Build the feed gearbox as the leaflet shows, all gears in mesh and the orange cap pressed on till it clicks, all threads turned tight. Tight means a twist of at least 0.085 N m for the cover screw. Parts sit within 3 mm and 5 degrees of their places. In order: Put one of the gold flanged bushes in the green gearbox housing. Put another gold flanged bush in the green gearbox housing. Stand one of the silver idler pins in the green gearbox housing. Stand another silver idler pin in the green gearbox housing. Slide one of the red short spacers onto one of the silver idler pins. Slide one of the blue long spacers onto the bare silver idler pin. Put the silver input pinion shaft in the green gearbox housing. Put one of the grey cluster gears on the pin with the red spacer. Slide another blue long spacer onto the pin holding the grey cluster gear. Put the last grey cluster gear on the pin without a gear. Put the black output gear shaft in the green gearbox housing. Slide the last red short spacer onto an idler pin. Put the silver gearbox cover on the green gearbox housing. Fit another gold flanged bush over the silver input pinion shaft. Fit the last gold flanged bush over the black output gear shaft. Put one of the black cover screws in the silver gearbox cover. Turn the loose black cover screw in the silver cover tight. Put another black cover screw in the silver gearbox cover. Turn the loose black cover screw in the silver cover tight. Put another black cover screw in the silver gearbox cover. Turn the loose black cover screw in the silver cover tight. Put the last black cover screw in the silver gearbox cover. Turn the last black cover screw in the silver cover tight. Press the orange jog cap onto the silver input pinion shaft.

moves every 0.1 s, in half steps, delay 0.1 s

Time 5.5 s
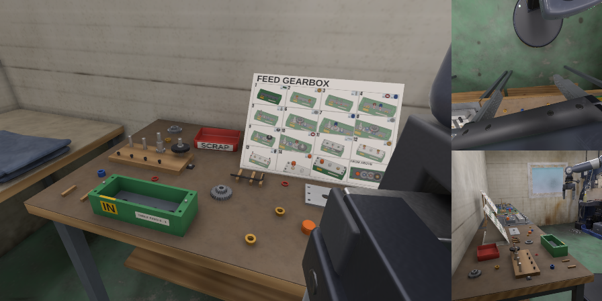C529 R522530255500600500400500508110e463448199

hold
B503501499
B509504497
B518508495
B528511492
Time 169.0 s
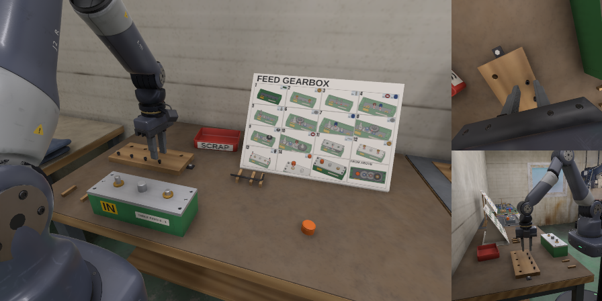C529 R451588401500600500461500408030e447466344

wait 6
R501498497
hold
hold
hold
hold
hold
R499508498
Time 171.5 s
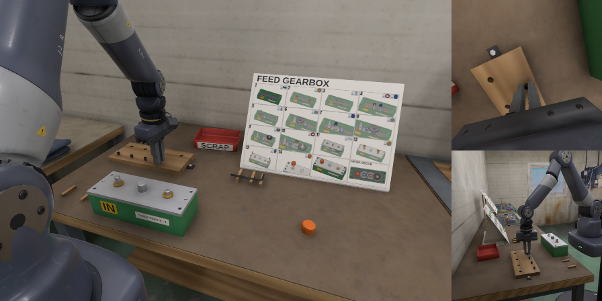C529 R451593400500600500461500408009e447468347

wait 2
R499470496
R497442491500492500500
R488432473500470500500
R478438453500446500500
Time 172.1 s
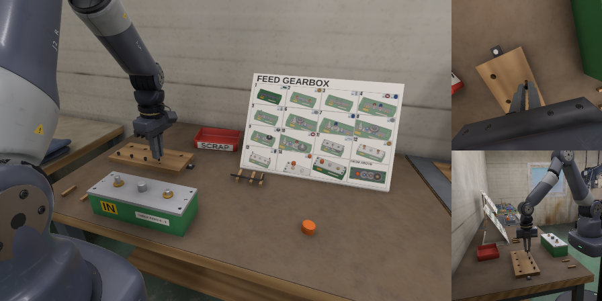C529 R451587400500600500463500407009e446465343

R474450441500434500500
R473462439500432500500
R471472440500430500500
R471478440500430500500
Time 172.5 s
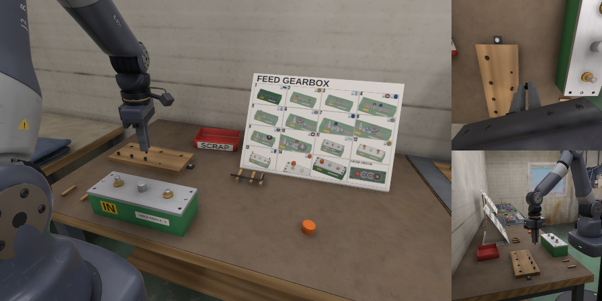C529 R446577390500600500502500400009e443457328

R473482439498430501500
R473484439498428501500
R471488440500430500500
R471490440500430500500
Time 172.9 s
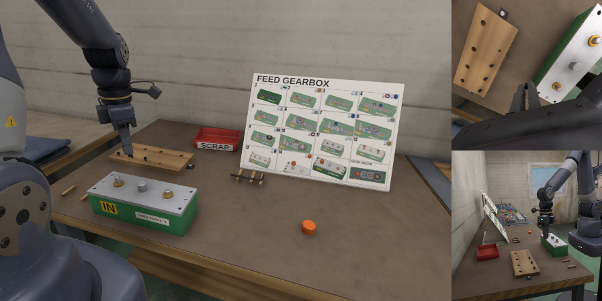C529 R439571375500600500559500419009e441452316

R473494439498430501500
R473498439498430501500
R472506442500432500500
R474512448500438500500
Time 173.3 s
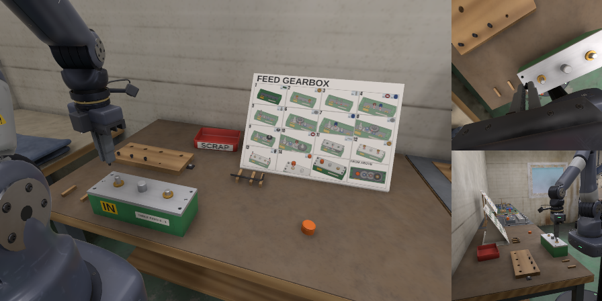C529 R433570362500600500592500461009e440449305

R484518461500456500500
R492520477501474502500
R497518491498488501500
R499512498
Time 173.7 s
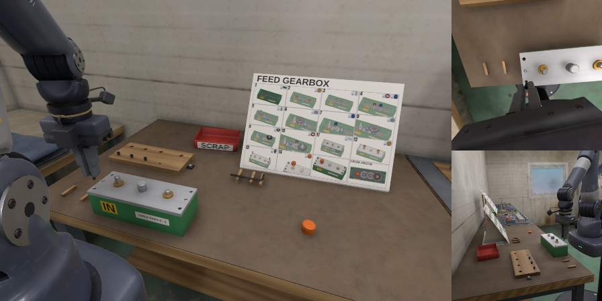C529 R429574354500600501600500495009e439449301

hold
hold
R502500499
hold
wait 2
